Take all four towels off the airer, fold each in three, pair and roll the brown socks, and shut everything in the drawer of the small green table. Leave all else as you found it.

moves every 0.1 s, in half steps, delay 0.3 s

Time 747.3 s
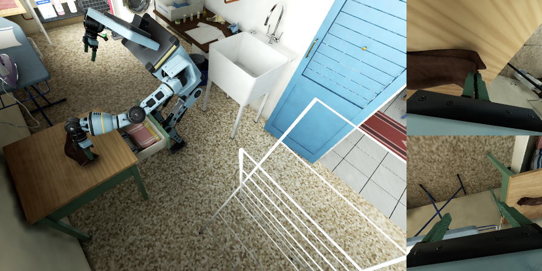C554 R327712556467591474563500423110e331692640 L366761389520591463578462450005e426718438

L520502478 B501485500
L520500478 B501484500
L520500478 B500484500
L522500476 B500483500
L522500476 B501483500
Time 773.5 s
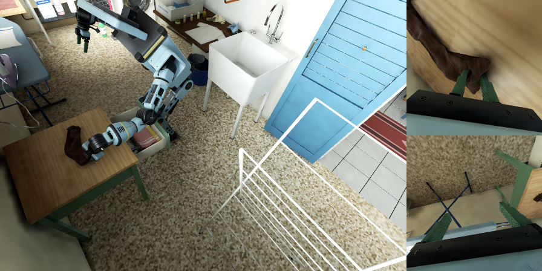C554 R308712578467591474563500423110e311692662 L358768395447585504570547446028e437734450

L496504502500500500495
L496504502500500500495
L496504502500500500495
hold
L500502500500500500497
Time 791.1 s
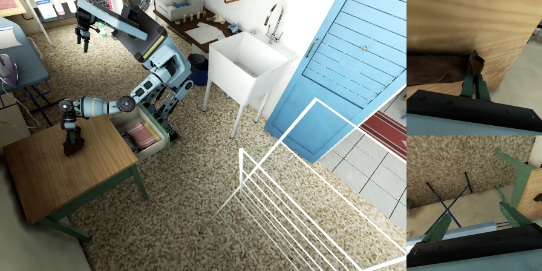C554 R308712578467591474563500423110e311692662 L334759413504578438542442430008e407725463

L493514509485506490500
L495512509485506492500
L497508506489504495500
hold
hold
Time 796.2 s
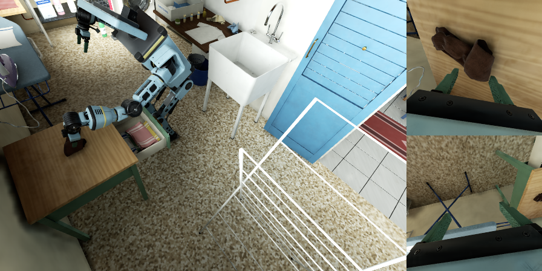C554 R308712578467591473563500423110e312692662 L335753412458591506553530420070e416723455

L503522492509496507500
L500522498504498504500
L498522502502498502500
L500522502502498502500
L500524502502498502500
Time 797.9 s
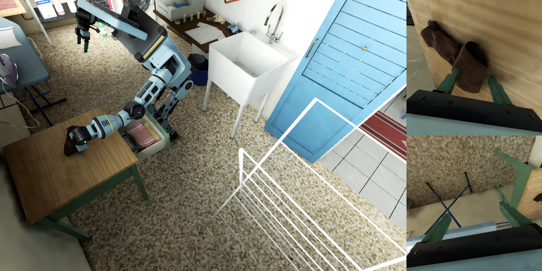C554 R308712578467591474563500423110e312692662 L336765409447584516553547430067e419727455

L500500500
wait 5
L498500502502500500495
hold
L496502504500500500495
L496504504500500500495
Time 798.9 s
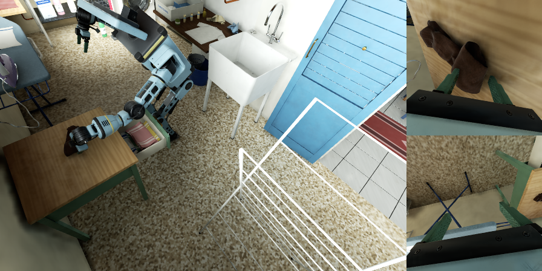C554 R308712578467591474563500423110e312692662 L336766409447584516553547430067e419728455

L496504504
L496502504500500502495
L496504504
L496504504500500500495
L496504504
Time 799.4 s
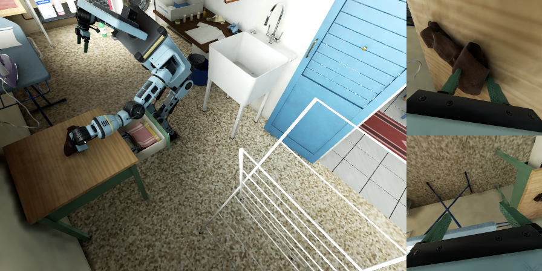C554 R308712578467591474563500423110e312692662 L335766410448584516554547430057e418728456

L496504504500500500495
L496504504
L496504504500500500495
L494506505
L496504504500500500495
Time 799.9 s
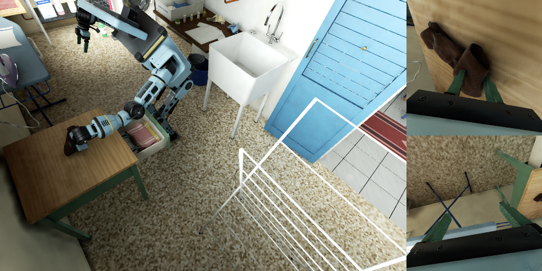C554 R308712578467591474563500423110e312692662 L334767411447583516553547430042e418729456

L495506507
L496506504500500500495
L496506504
L496506504500500500495
hold
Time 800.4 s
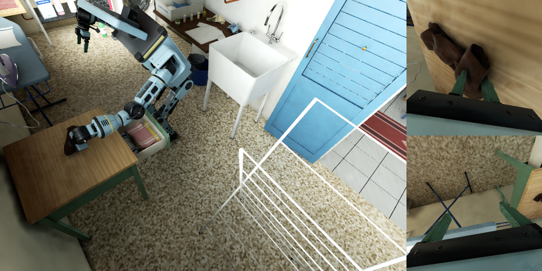C554 R308712578467591474563500423110e312692662 L334768412447583516554547430033e418729457

L500504500500500500495
hold
L502504500500500500495
hold
L502506500500500500495
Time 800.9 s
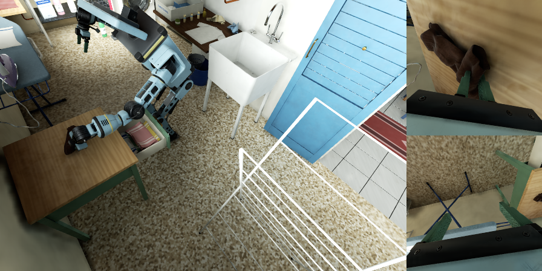C554 R308712578467591474563500423110e312692662 L333768413447583516553547430019e418730457

hold
L502506498500500498496
hold
hold
hold
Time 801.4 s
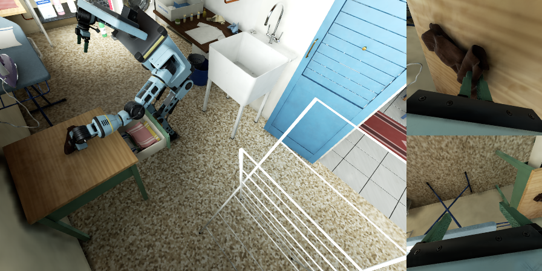C554 R308712578467591473563500423110e312692662 L333768413446583516553548430013e418730458

L502506498500500498497
L502506498500500498497
L502506500500500498497
hold
L502506498500500500497
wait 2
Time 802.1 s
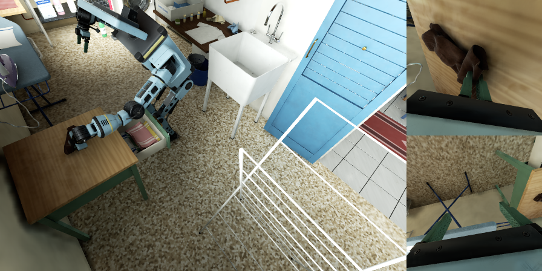C554 R308712578467591473563500423110e312692662 L333768413447583516553548430011e418730457

L500500502491502491500
L498492504482504486500
L499488506478504484500
L499486506478506484500
L497484506478506484500
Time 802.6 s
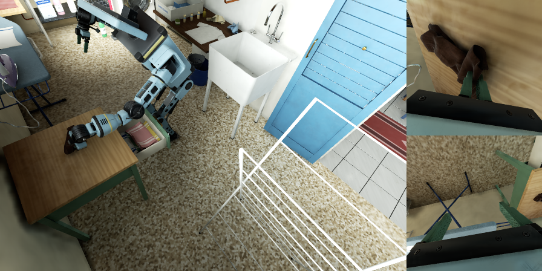C554 R308712578467591474563500423110e312692662 L332767414450585514554543427010e418730458

L495482507478506484500
L495484511478508484500
L493484511478510486497
L495488513478510486500
L493488513478510486500
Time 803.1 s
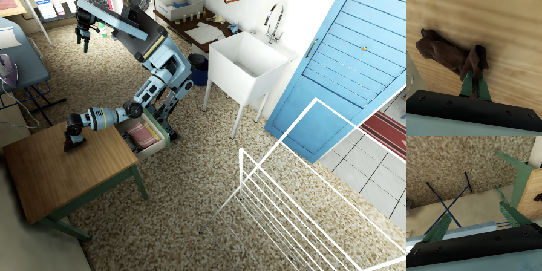C554 R308712578467591474563500423110e312692662 L332763416463593497554519418010e416729459

L493488513478510486500
L493486511478508486500
L493486511478508486500
L493486513478510486500
L493492515478510486500
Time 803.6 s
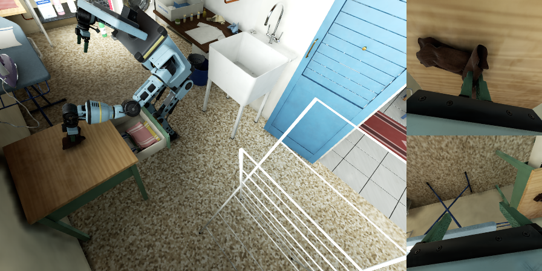C554 R308712578467591474563500423110e312692662 L330760419474595481547495412010e413728460

L493498515479510488500
L493502515477508488500
L493502515477508488500
L494500517477508488500
L494500517477510488500
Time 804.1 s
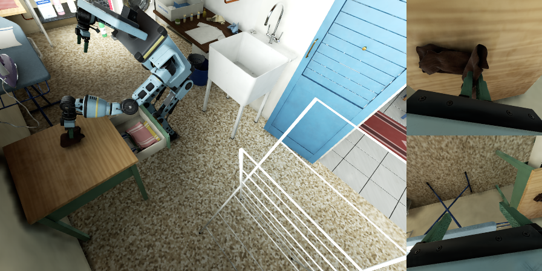C554 R308712578467591474563500423110e312692662 L328758423483592464538472412010e410727462

L494500517479510488500
L494500517479508488500
L493504515479506490500
L493510515481506494500
L495514513483506494500
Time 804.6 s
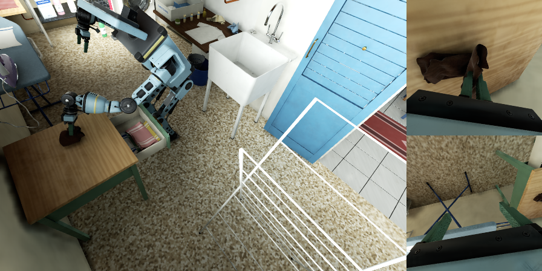C554 R308712578467591474563500423110e312692662 L327758427489583446527450418009e408729465

L495514513483506494500
L495512513483506496500
L495512513483504496500
L495512513483504494500
L495512513485506493500
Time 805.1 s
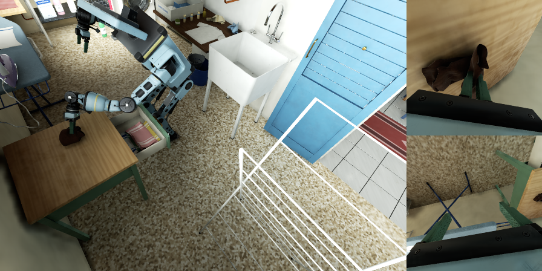C554 R308712578467591474563500423110e312692662 L325761431490574433519435426009e407731468

L497508508492504497500
hold
hold
hold
hold
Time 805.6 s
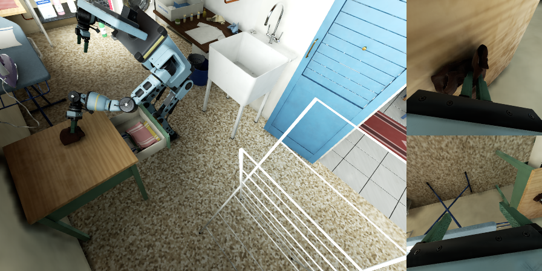C554 R308712578467591474563500423110e312692662 L324763434490566425514427434009e406733470

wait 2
L502500498500500500495
L502500498500500500510
L500500498500500502509
L500498498500500502517
L500496498
L500494500500500500524
L500492500
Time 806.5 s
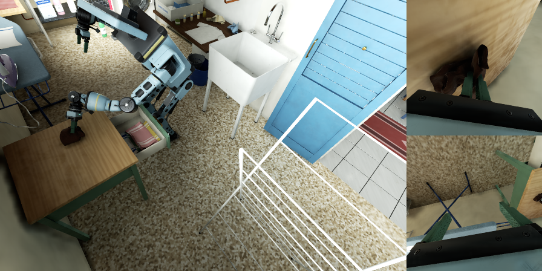C554 R308712578467591474563500423110e312692662 L324763433490566426515427433008e407733470

L500492500
L499490506502500500500
L496488517506500501505
L493486525508498501500
L493486525506498501503e490488503
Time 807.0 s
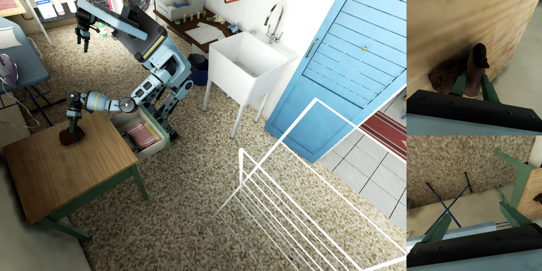C554 R308712578467591474563500423110e312692662 L324762433490566426515427433032e407733469

L494484523506498501500
L496486521508498501504
L495484515515498505500
L499480506521498506505
L500478500523498506500
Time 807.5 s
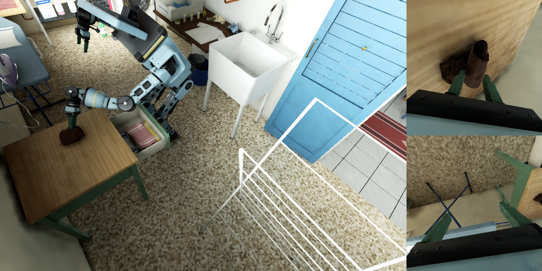C554 R308712578467591474563500423110e312692662 L323758439490571430517432429045e405731470

L500478500521498508504
L500480500521498508500
L502480500523498506505
L502478500523498506500
L500478500523498508504
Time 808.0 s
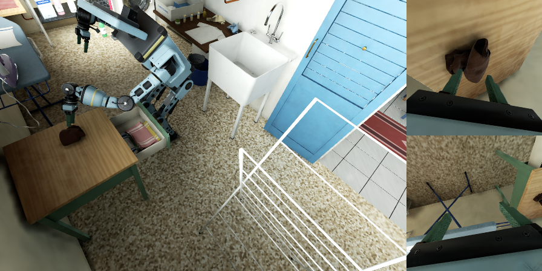C554 R308712578467591474563500423110e312692662 L322752441486582444522447418053e404729469

L502488496523498510500
L505498489523496510505
L507504485525496507500
L505504485525496507504
L505502485523496510500
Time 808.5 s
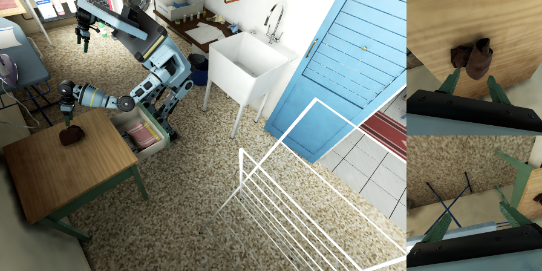C554 R308712578467591473563500423110e312692662 L323748440481591462526468409068e405726467

L507502487523496510505
L507502485525494509500
L505502485525494509504
L505500485525496509500
L505500487523496510505
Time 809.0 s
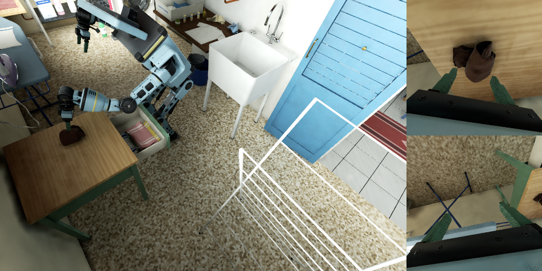C554 R308712578467591473563500423110e312692662 L325748436475595483531491405076e407726465

L507500487523496510500
L505502487523496508500
L503500492515498505500
hold
hold
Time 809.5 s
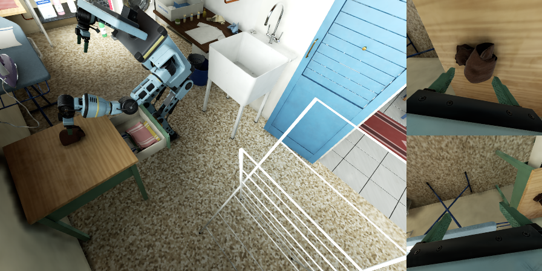C554 R308712578467591473563500423110e312692662 L326749433467594504535516408085e409725462

hold
L501510494506498503497
L505518487513496507495
L507522485515494507496
L505520487515496508496
L503518488515496508500
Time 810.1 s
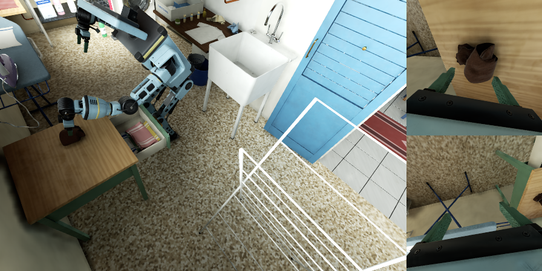C554 R308712578467591473563500423110e312692662 L326749432465593509535522409083e409725462

L505520487513496507497
L505520487513496507500
L505522487513496507500
L501520492511496505500
L500522498
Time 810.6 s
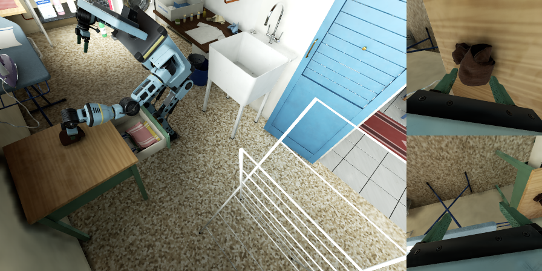C554 R308712578467591474563500423110e312692662 L327755428458588520537537415073e411726461

L498522502502500502500
L500522502502500502500
L500522500502500502500
L500522500502500502500
L498514502
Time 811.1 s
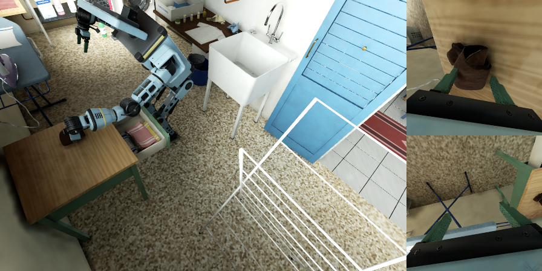C554 R308712578467591474563500423110e312692662 L328761426454585526537545419073e412727460

hold
hold
hold
hold
L500502500
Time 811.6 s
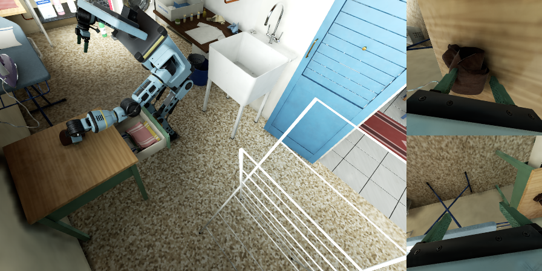C554 R308712578467591474563500423110e312692662 L328765427453584527537547420073e412728461

L500504500
L500506500502502500500
L500506500
L500500500500500500500
hold
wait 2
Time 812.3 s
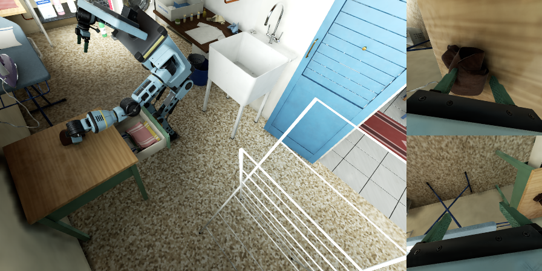C554 R308712578467591473563500423110e312692662 L328765427453584528536547420073e412727461

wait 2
L498500502500500500494
L498500504
L499502506500502498495
L498504504
L496504504500500500495
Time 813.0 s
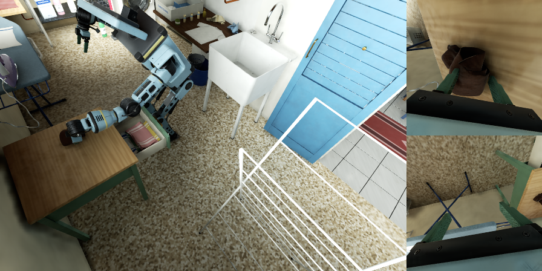C554 R308712578467591474563500423110e312692662 L328765427453584528537547420067e412728461

L496504504
L499504506500500500495
L499504506
L499504506500500500495
L496504504
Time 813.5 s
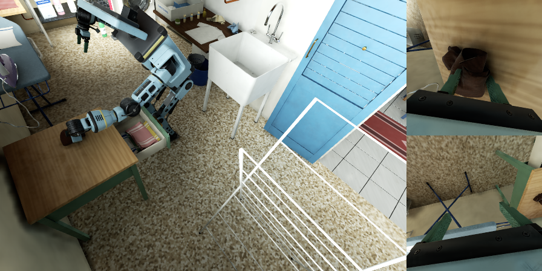C554 R308712578467591474563500423110e312692662 L327766428454584528536547420052e412728462

L496504504500500500495
L496504504
L498504504500500500495
L499504506
L497504506500500500495
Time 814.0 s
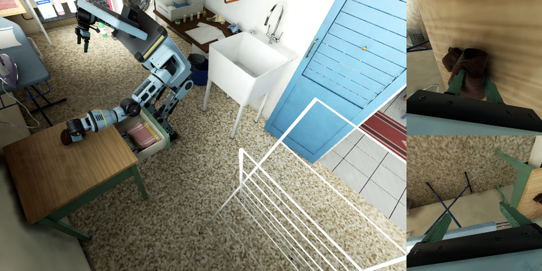C554 R308712578467591474563500423110e312692662 L326767430454584528536547419043e411729462

L497506506
L498506504500500500495
L498506504
L498506504500500500495
hold
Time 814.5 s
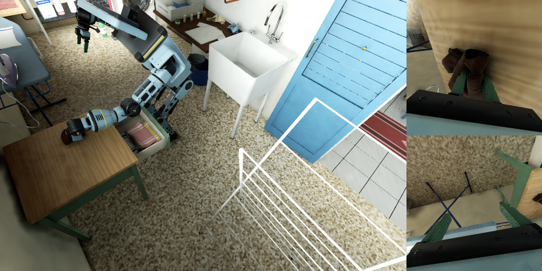C554 R308712578467591474563500423110e312692662 L326768431454584528536547419029e411730463

hold
L500504500500500500495
hold
L500504500500500498495
hold
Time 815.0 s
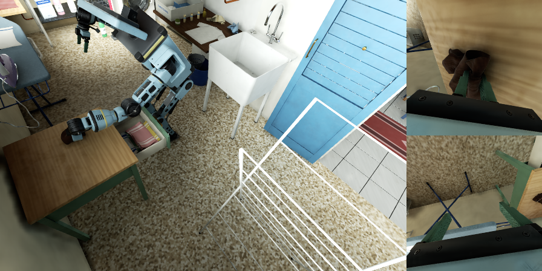C554 R308712578467591474563500423110e312692662 L326768431453584528536547419021e412731463

L500506500500500500495
hold
hold
hold
L502506500500500498495
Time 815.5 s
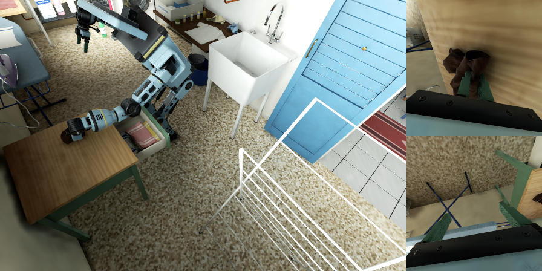C554 R308712578467591473563500423110e312692662 L325768431453584528536547419017e411731463

hold
L500506500500500498504
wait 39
L500500504489502495500
L499494506481504492500
L497492508477506490500
L497488508477506488504
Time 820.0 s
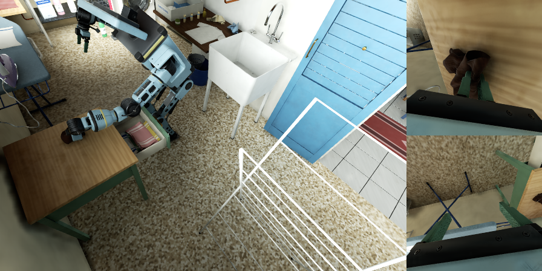C554 R308712578467591473563500423110e312692662 L325768431453584528536547420016e411731463

L497486508477506488500
L497484508477504490500
L497486510477506490500
L495488511477506490500
L495488511477506490500
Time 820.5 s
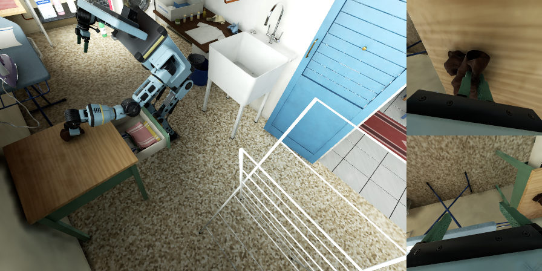C554 R308712578467591474563500423110e312692662 L325765433462592512536527411015e411732465

L495488511477506490500
L495488511475506491500
L495488511475506491500
L495488511477506490500
L495490511477506490500
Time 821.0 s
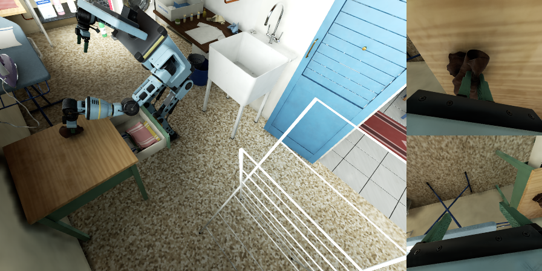C554 R308712578467591474563500423110e312692662 L324761436470595494532504405015e409732466

L495494513475506491500
L495498515475506493500
L495498515475506493500
L495500513475506493500
L493500513475506493500
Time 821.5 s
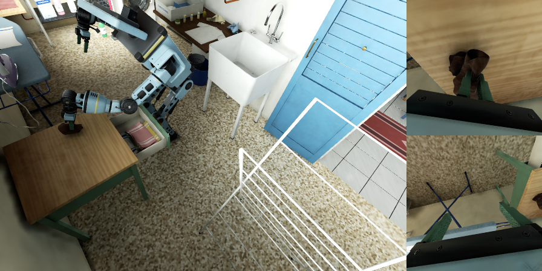C554 R308712578467591474563500423110e312692662 L322759439478594473527479406015e407732468

L493500515475506493500
L493498515475506493500
L493500515475506493500
L495504515475504495500
L495510515477504494500
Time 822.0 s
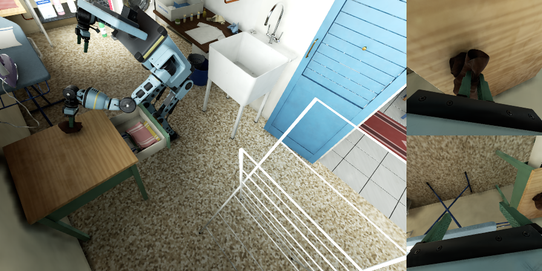C554 R308712578467591474563500423110e312692662 L321759443482587453520457412015e405733471

L495514513477504494500
L495514513477504494504
L495514515477504494500
L495512515479504494500
L497508508488502497500
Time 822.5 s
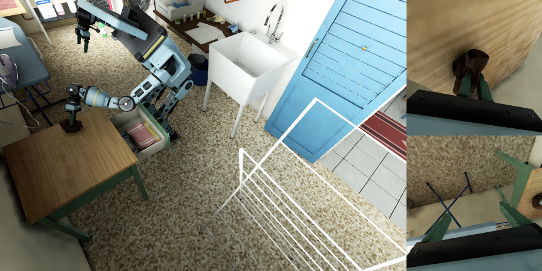C554 R308712578467591474563500423110e312692662 L320760447484575436513438423015e404734474

hold
L500502500
hold
hold
hold
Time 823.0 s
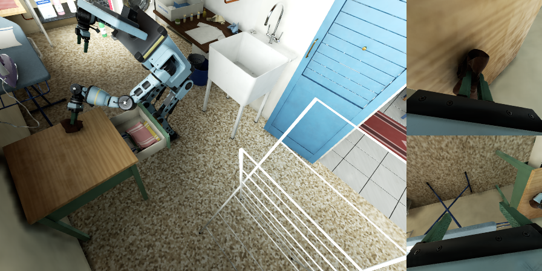C554 R308712578467591474563500423110e312692662 L319763450485566427510427432014e403736477

hold
L500502500
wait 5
L510500495498498498500
L519500488498494498500
L525500485500492498500
L525498485500490498500
L525498485500490498500
L523498486500492498500
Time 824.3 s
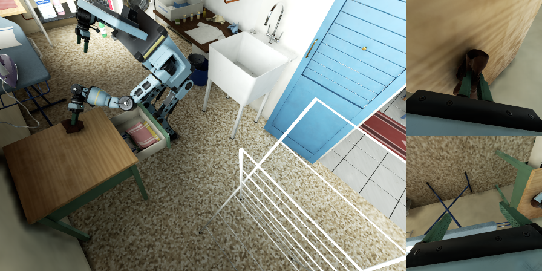C554 R308712578467591474563500423110e312692662 L321763449486566426511427433014e404736476

L523500486500492498500
L523500488500490498500
L525498485498490498500e509498487
L523498486498492498500
L523498486500492498500
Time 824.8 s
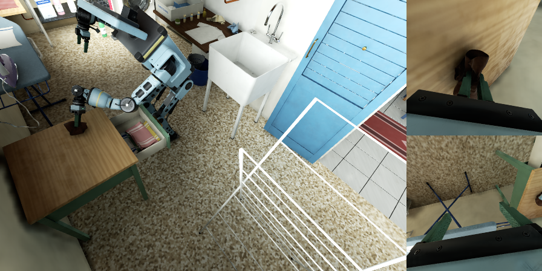C554 R308712578467591473563500423110e312692662 L327763445493567426515427433014e406737474

L521498488500492498500
L513500493
L506500497500498500500
hold
hold
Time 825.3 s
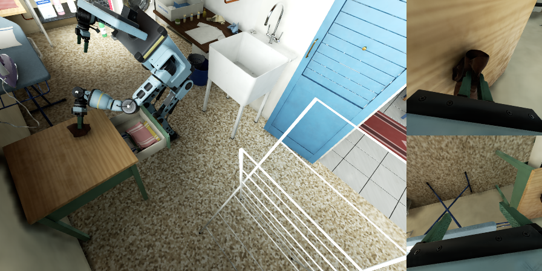C554 R308712578467591474563500423110e312692662 L333762441500566425519426435014e409737471

L498502502
L497504506496498498500
L497508510492498499507
hold
L500500502498500498510
